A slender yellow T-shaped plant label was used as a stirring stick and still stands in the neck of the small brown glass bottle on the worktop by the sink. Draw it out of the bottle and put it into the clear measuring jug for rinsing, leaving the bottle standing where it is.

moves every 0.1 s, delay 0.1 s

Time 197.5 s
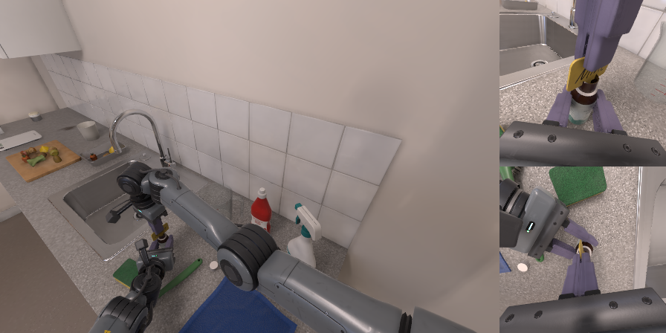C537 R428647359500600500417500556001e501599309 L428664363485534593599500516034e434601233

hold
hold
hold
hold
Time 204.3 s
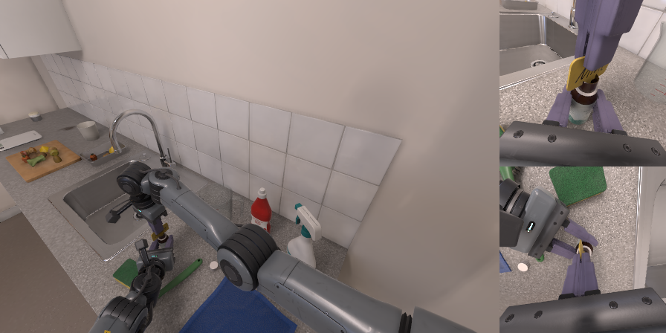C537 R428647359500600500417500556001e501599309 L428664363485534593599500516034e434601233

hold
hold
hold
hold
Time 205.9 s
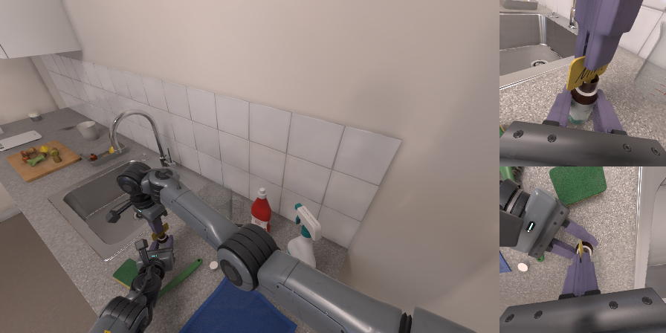C537 R428647359500600500417500556001e501599309 L428664363485534593599500516034e434601233

hold
hold
hold
hold
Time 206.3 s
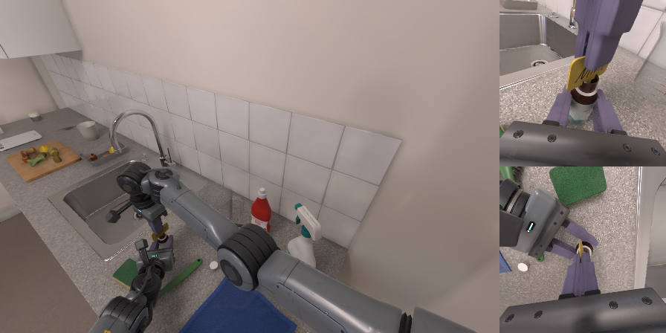C537 R428647359500600500417500556001e501599309 L428664363485534593599500516034e434601233

hold
hold
hold
hold
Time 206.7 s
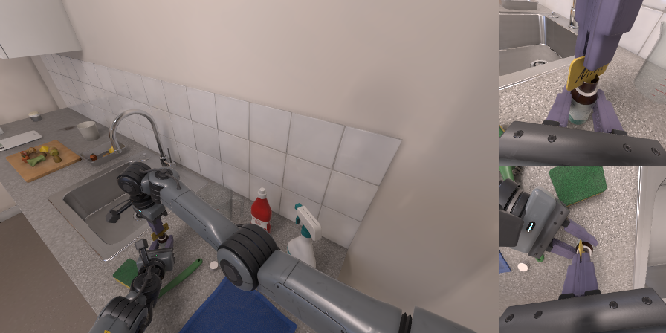C537 R428647359500600500417500556001e501599309 L428664363485534593599500516034e434601233

hold
hold
hold
hold
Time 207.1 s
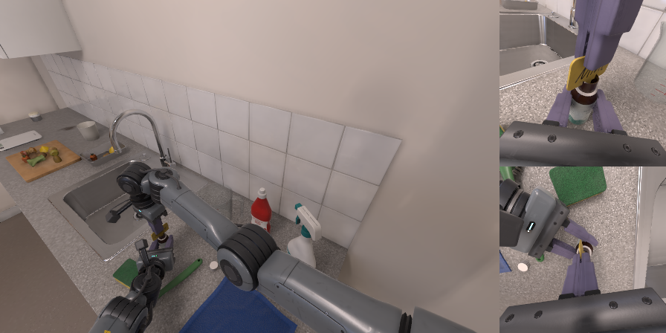C537 R428647359500600500417500556001e501599309 L428664363485534593599500516034e434601233

hold
hold
hold
hold
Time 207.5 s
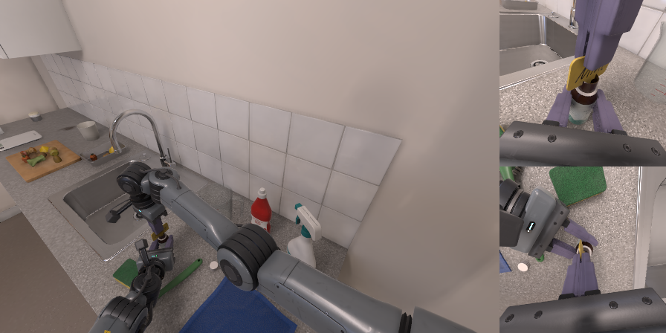C537 R428647359500600500417500556001e501599309 L428664363485534593599500516034e434601233

hold
hold
hold
hold
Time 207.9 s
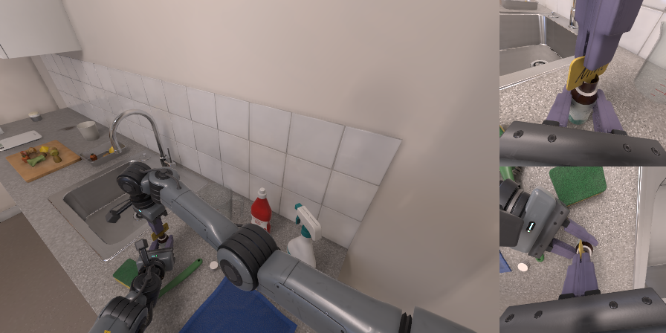C537 R428647359500600500417500556001e501599309 L428664363485534593599500516034e434601233

hold
hold
hold
hold
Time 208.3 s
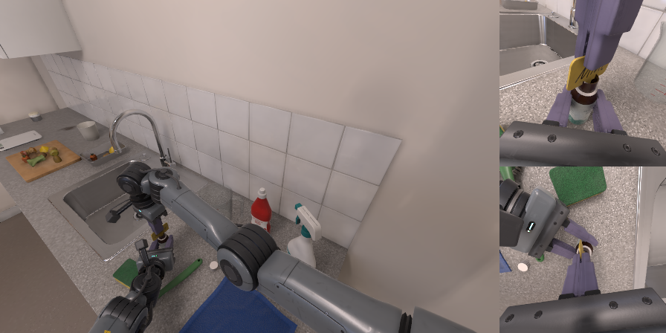C537 R428647359500600500417500556001e501599309 L428664363485534593599500516034e434601233

hold
hold
hold
hold
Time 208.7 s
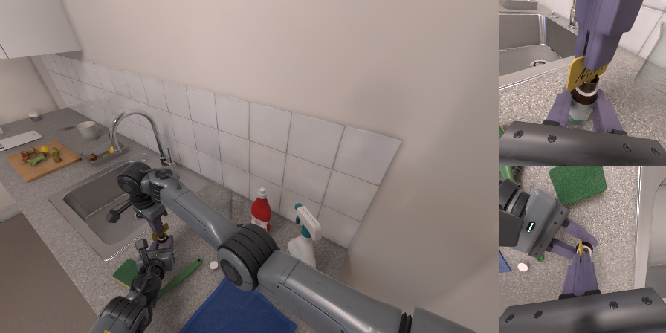C537 R428647359500600500417500556001e501599309 L428664363485534593599500516034e434601233

hold
hold
hold
R499486500
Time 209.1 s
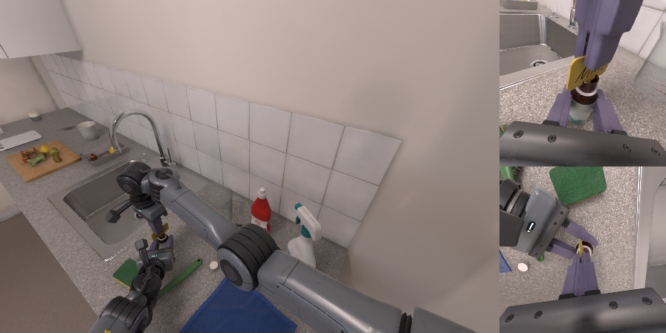C537 R428647359500600500417500556001e501599309 L428664363485534593599500516034e434601233

hold
hold
hold
hold
